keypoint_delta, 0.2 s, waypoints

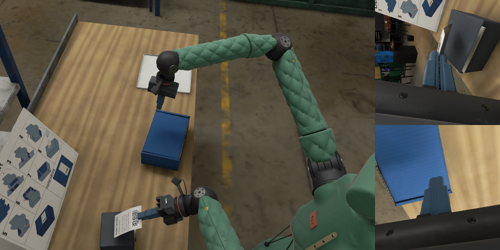R -21 977 911, -12 99 -12, -98 -10 19, 0. L -50 997 444, -90 42 -9, 42 91 4, 0. Base. Camera 2019, 7 76 64, 100 -10 0

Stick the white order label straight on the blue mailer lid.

R499501500504500499495499500 L499500500501505501498496500
